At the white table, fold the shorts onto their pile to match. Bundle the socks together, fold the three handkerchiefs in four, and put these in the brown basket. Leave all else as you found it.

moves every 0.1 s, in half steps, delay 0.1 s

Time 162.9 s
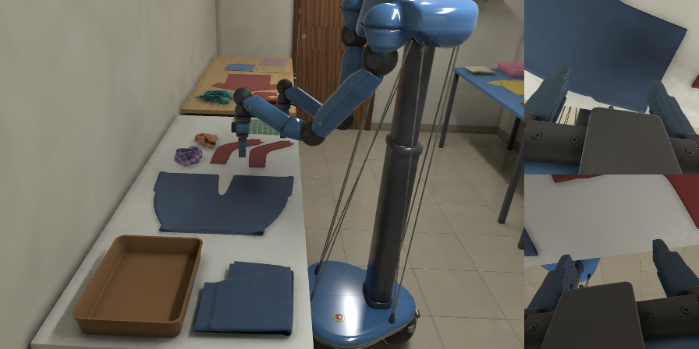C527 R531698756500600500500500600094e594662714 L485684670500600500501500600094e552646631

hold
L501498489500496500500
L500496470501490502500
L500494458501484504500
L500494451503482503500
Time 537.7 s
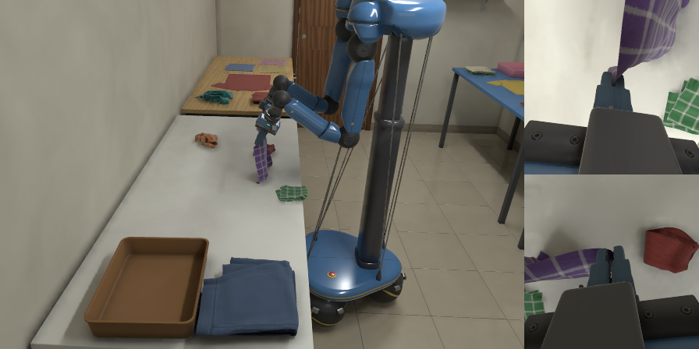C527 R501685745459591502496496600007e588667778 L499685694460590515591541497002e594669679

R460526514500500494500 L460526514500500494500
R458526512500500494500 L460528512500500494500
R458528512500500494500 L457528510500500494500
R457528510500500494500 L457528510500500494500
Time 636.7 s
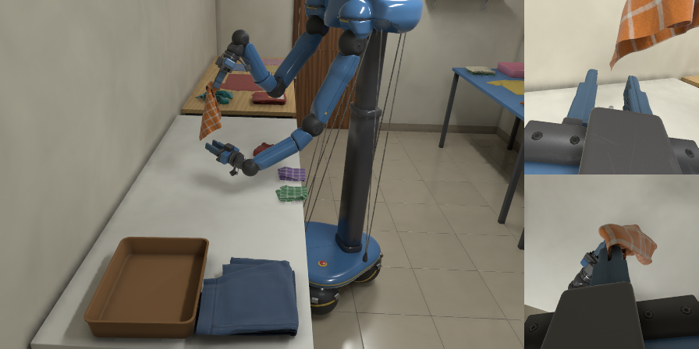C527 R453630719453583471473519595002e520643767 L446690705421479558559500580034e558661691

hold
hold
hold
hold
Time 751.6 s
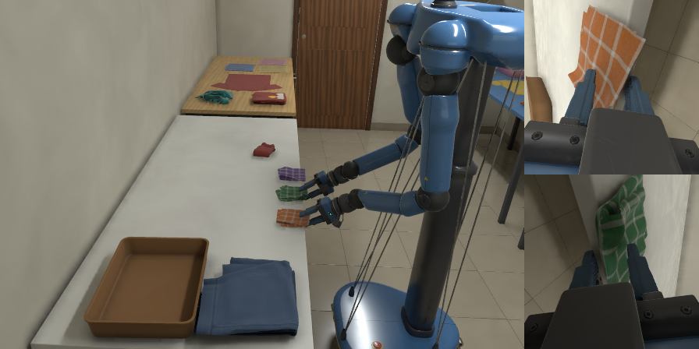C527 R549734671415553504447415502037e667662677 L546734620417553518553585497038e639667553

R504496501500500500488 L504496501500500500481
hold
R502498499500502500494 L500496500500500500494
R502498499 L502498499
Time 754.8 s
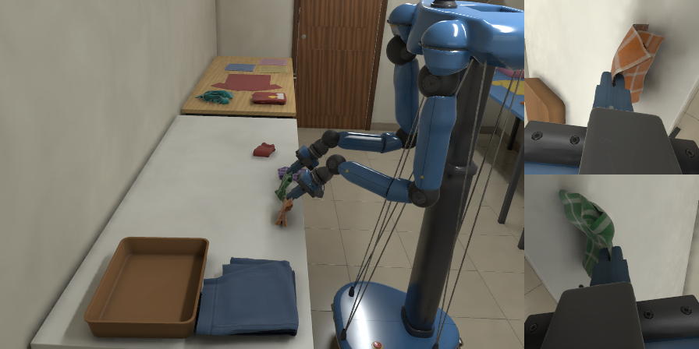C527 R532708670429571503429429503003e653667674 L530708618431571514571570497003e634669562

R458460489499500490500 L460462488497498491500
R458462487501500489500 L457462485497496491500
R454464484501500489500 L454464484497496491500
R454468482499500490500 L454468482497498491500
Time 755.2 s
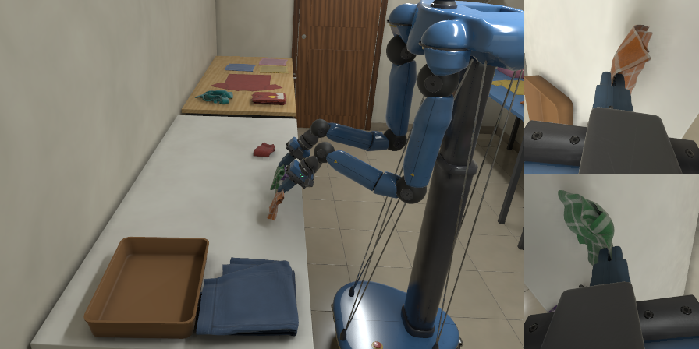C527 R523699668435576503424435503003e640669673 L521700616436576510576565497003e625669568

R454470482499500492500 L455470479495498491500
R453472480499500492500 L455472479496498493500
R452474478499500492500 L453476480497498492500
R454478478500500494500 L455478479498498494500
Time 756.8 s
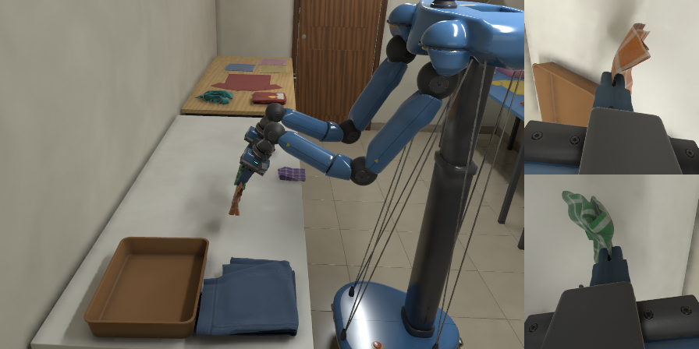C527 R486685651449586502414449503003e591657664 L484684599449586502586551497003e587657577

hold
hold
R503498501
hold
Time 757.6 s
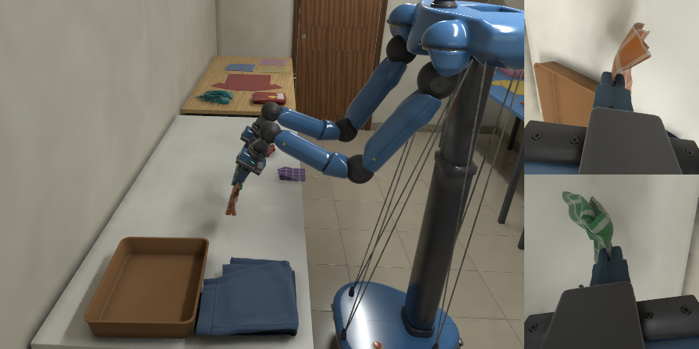C527 R483684650450587502413450503003e588655664 L481684598450587502586550497003e585656577

hold
hold
hold
hold
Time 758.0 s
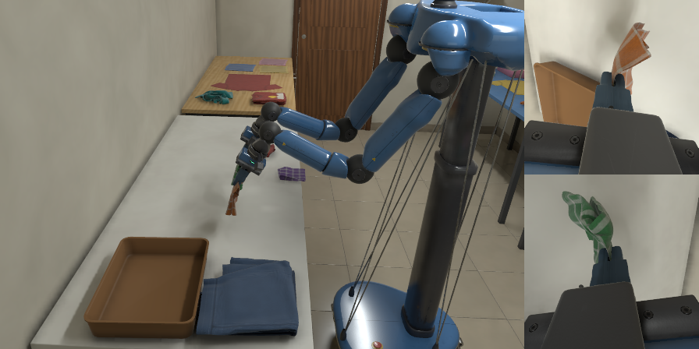C527 R483684650450587502413450503003e588655664 L481684598450587502586550497003e585656577

hold
B502504500
B506512500
B511522499
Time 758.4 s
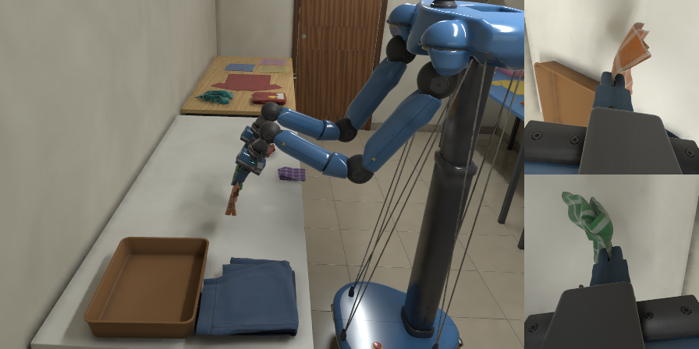C527 R483684650450587502413450503003e587655663 L481684597450586502586550497003e585656576

B515532499
B519540500
B522547500
L498502494 B525552499
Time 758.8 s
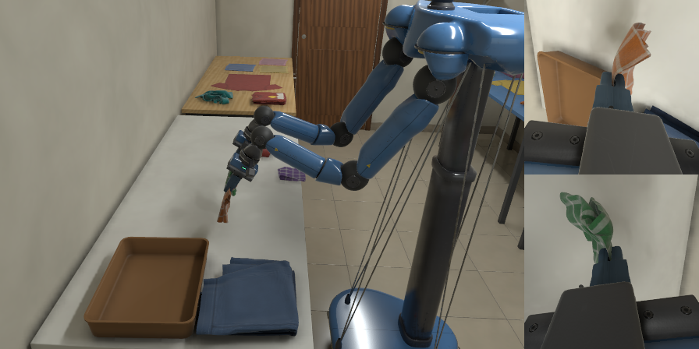C527 R475684635450587502413450503003e581655651 L473684582450586502586550497003e578656564

B527556499
B528558499
B528559499
B528558499
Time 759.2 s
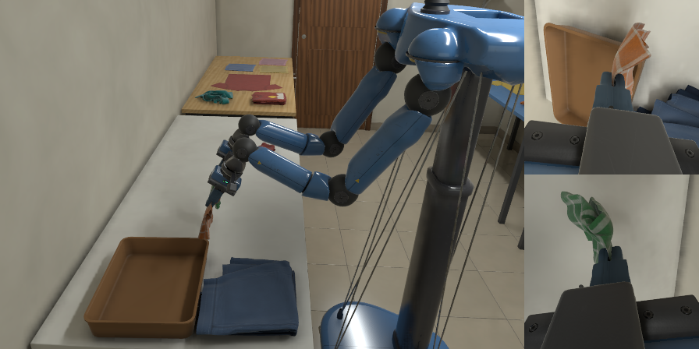C527 R462684611450587502413450504003e568655627 L460684558450586502586550497003e565656540

B527556499
B526553499
B523549499
B520542499
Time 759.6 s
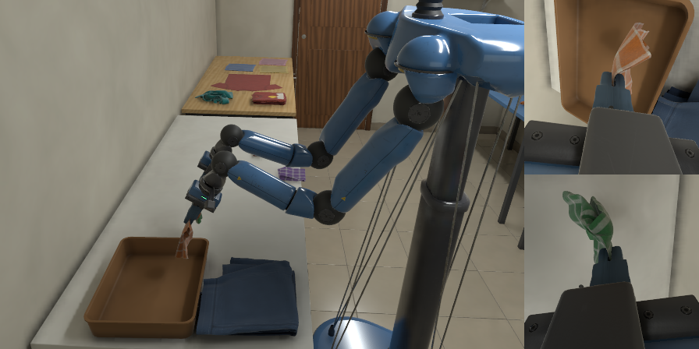C527 R449684587450587503413450504003e555655602 L446684534450587503586550496003e551656515

B516534499
B512526500
B508517500
B504507500
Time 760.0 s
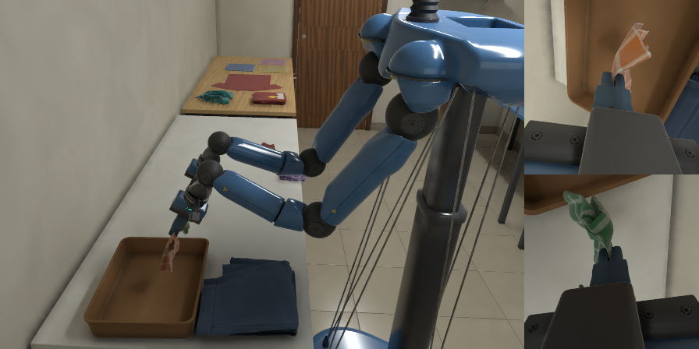C527 R441684573450587503413450504003e547655587 L439684520450587503587550496003e543656500

hold
B500500500
B501502500
B501504500
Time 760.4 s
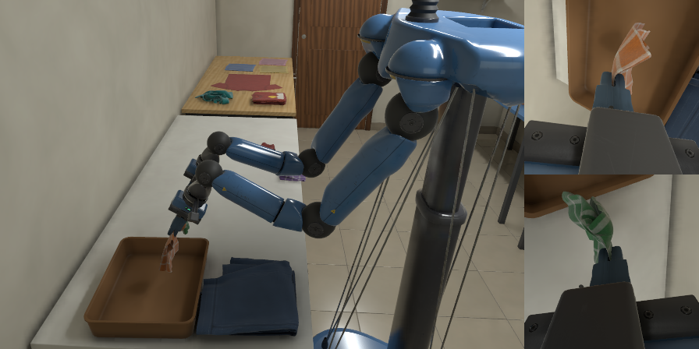C527 R441684573450587502413450504003e546655585 L439684520450586502586550496003e542656498

B502505500
B502505500
B503505500
B503506500
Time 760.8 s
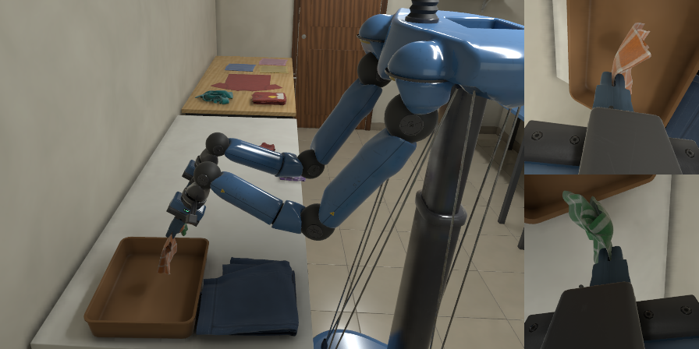C527 R440684570450587503413450504003e545655583 L438684518450587503586550496003e541656497

B503506499
B503507499
B504507500
B504508500
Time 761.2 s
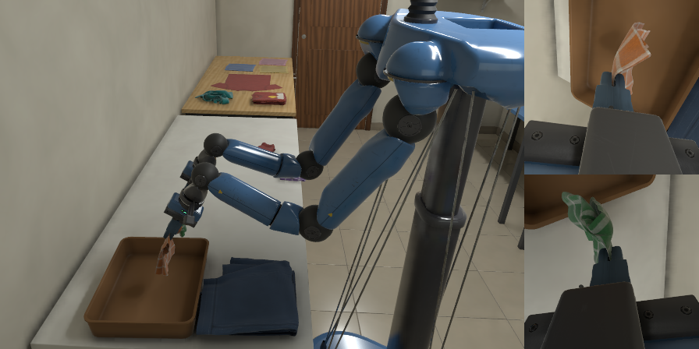C527 R439684568450587502413450504003e543655581 L436684516450586502586550496003e540656494

B504509500
B504509500
B504509500
B504509500
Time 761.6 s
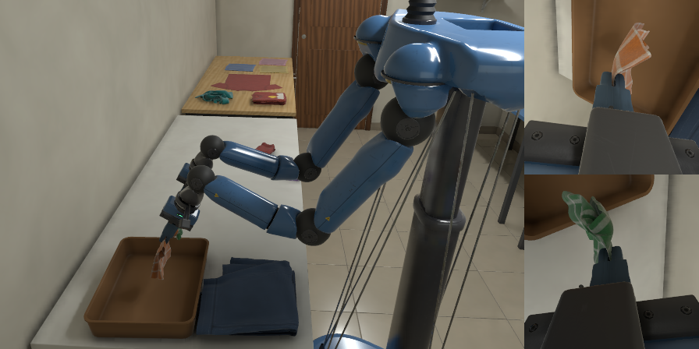C527 R436684564450587503413450504003e541655577 L434684512450587503586550496003e538656490

B505509500
B505509500
B505510500
B504510500
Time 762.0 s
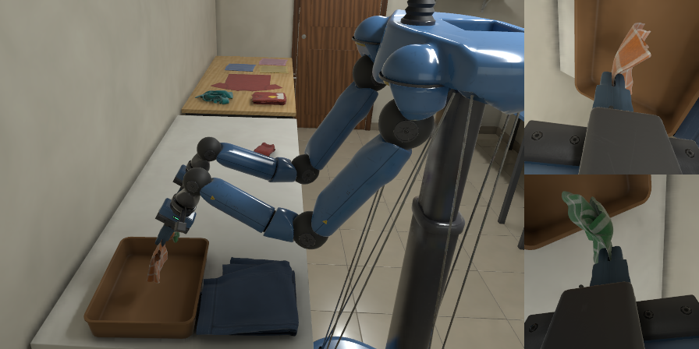C527 R434684560450587503413450504003e539655573 L432684508450587503586550496003e535656486

B504509500
B504509500
B504509499
B504509499
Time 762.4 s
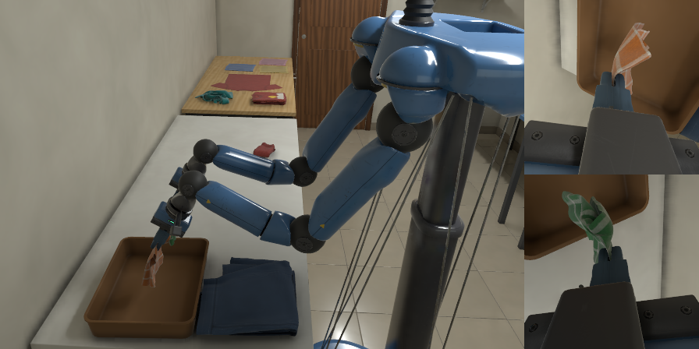C527 R432684556450587503413450504003e537655569 L430684504450586503586550496003e533656482

B504508500
B504507500
B504507500
B503507500
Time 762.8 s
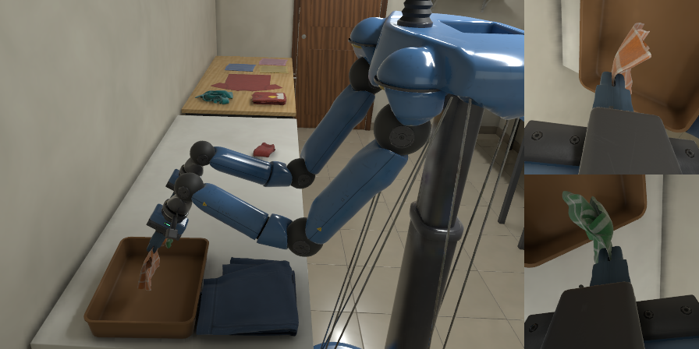C527 R430684553450587503413450504003e535655566 L428684500450587503586550496003e531656479

B502506500
B502505500
B502504500
B502503500
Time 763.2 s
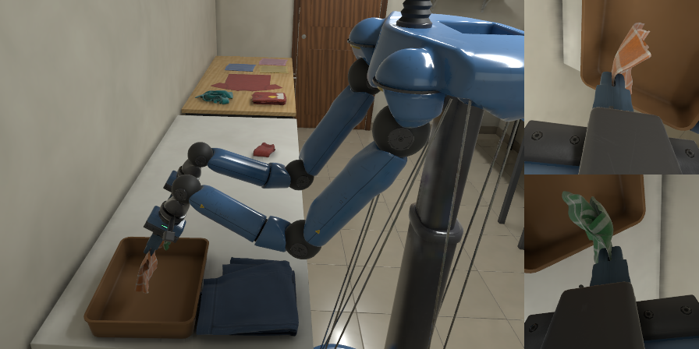C527 R429684551450587503413450504003e534655563 L427684498450587503586550496003e530656476

B502503500
hold
hold
hold
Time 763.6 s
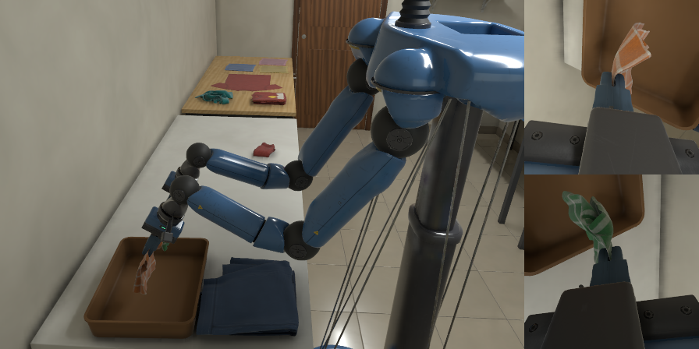C527 R428684550450587503413450504003e533655562 L426684497450587503586550496003e529656475

hold
hold
hold
hold
hold
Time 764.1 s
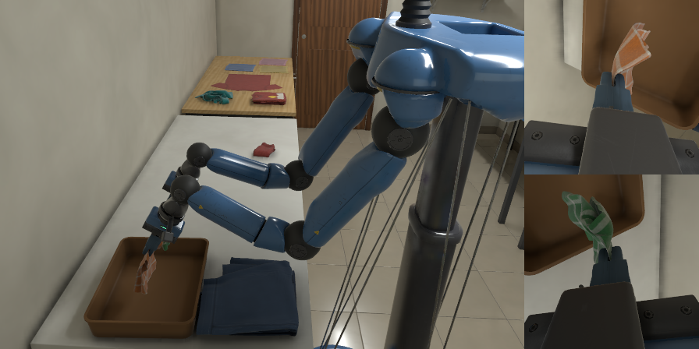C527 R429684550450587503413450504003e533655562 L426684497450586503586550496003e529656475

hold
hold
hold
hold
hold
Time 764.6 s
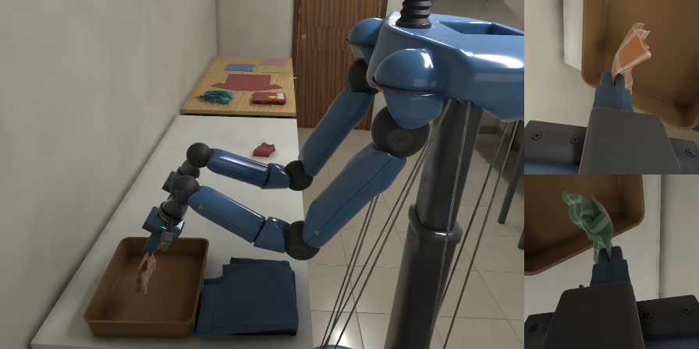C527 R428684550450587503413450504003e533655562 L426684497450587503586550496003e529656475

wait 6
R491500492 L490500495
R480502486501500502500 L478500491
R473500482 L473502488501500502500
R469502479 L470504487
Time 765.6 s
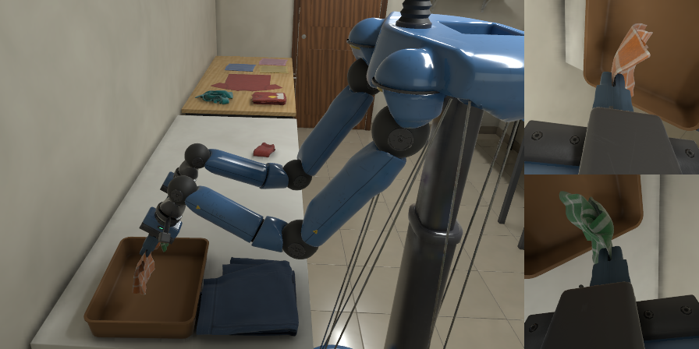C527 R426684548450586503414450504003e531654561 L424684496450587503586550496003e527655475

R467502477499500503500 L468504486499500503500
R467504477 L466504486499500503500
R466504480499500504500 L464504487501500504500
R464506481 L462508488
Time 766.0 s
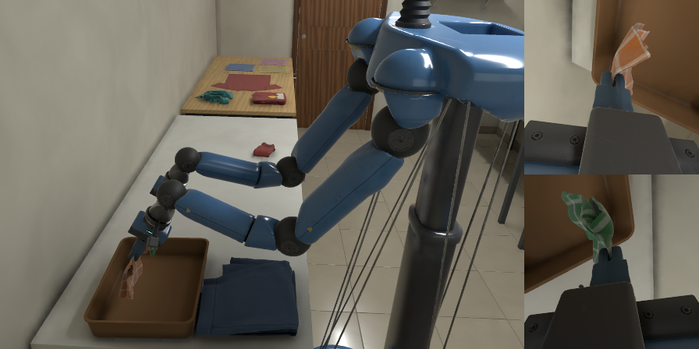C527 R419685544449586503414449505003e526650559 L416685493448586502586552496003e523652474

R464508481501500502500 L462508488499500503500
R463508483501500502500 L464508489499500503500
R466510488 L468510494
R471512491499500503500 L472512497501500502500
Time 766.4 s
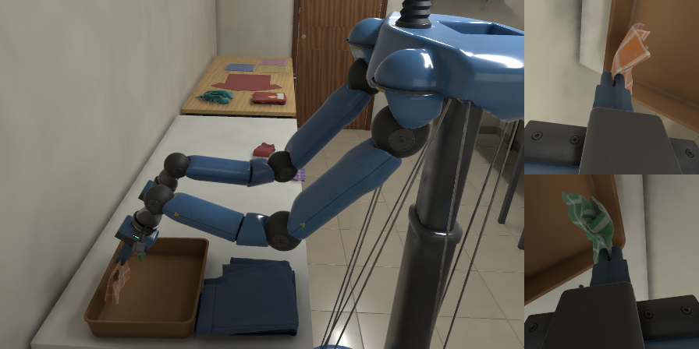C527 R411687540447585503415447504003e519644556 L408687491447585502585553496003e517648474

R475514494 L476512498
R478512497501500502500 L480510496501500502500
R487506500 L489506498
hold
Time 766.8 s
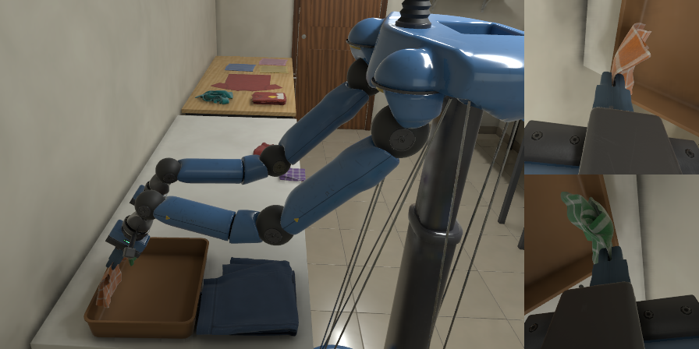C527 R404690538446584503416446505003e514639555 L402690490446584503584554496003e512644474

R500498500
hold
hold
R500498500
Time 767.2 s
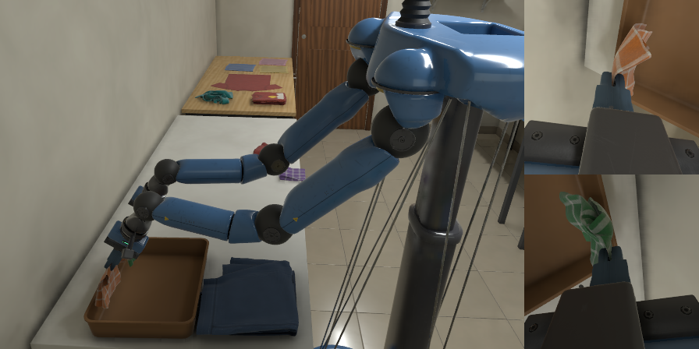C527 R404690538446584503416446504003e514638555 L402690490446584503584554496003e512644474

hold
hold
hold
hold
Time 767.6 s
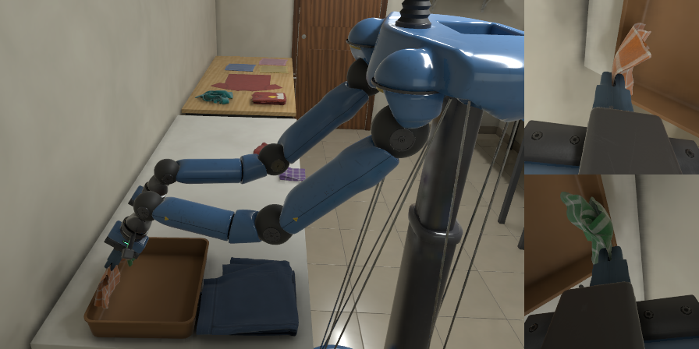C527 R404690538446584503416446504003e514638555 L401690490446584503584554496003e512644474

hold
hold
hold
hold
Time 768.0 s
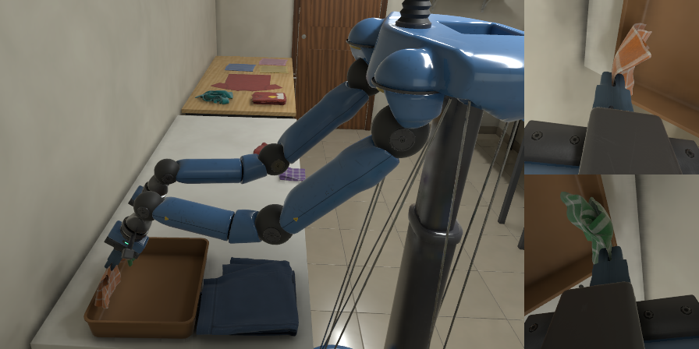C527 R404690538446584503416446504003e514638555 L402690490446584503584554496003e512644474

R500508500501500502500 L498508501501500502500
R497518499 L496518501
R497524499499500503500 L496524499499500503500
R496522499499500504500 L494522500499500504500
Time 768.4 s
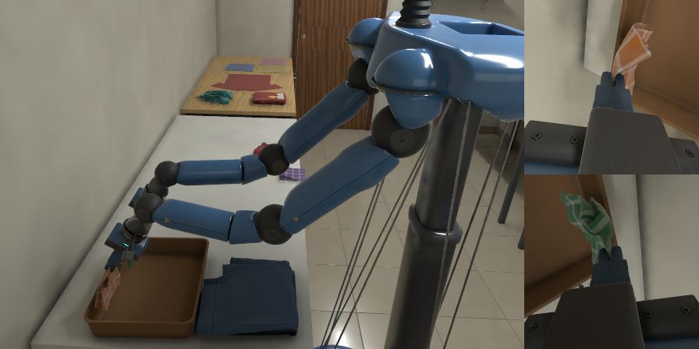C527 R404692538445584503417445504003e513638555 L401692490445584503583555496003e512644474

R496526501499500504500 L494524502499500504500
R496524499 L496526501501500504500
R496526501501500504500 L494526500501500504500
R498528501501500504500 L494528500499500504500
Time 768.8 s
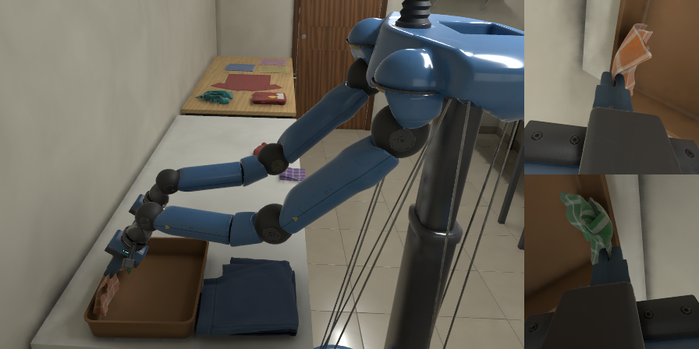C527 R402698538443582503418443505003e513638555 L400698490443582503582557496003e512643474

R499530498499500504500 L496528499499500504500
R499530498499500504500 L500528500501500504500
R506532500 L506530500
R513530500 L513532500
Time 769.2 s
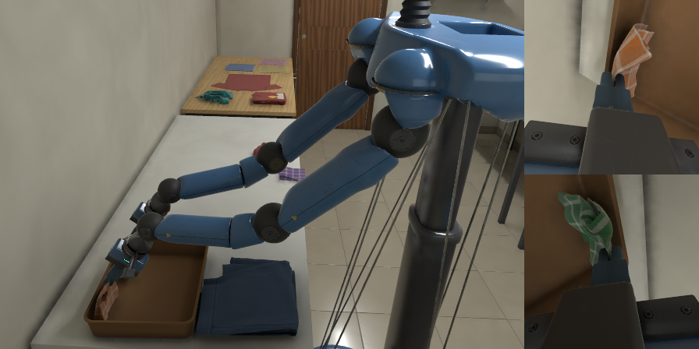C527 R402705538440580503420440504003e512637554 L399705490440580503580560496003e511643474

R519530500 L519530500
R523530499499500498500 L523530499499500498500
R527528499 L525528498
R527526499501500497500 L527526499499500498500
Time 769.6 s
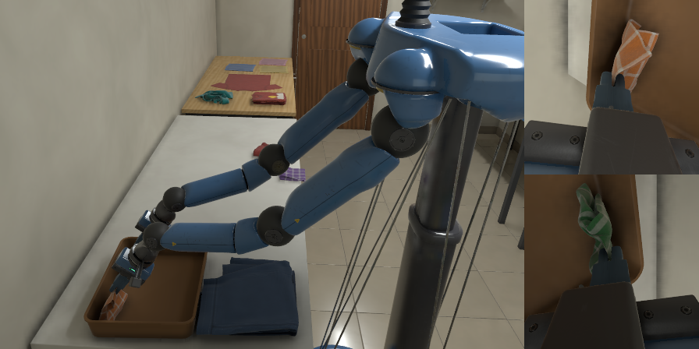C527 R406712538440580503420440504003e514639554 L402712490440580503580560496003e514645474

R527528499501500496500 L529526499499500496500
R527524497 L527524497
R527524497499500498500 L525526498
R525524498 L525524500501500497500
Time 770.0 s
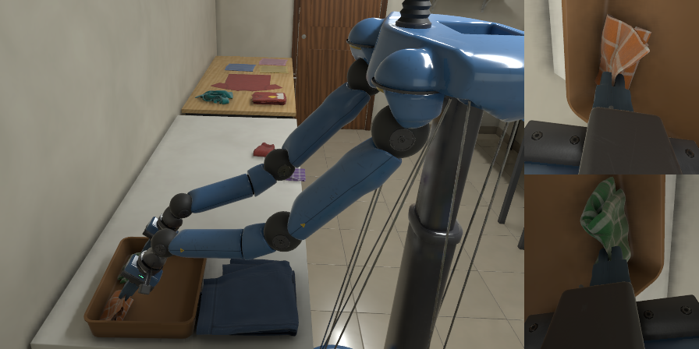C527 R412718537442581503419442504003e519643555 L408718489442581503581558496003e518649473

R523522499 L523522500
R521522499 L521522499
R519522500 L520522497
R519520500 L518520498
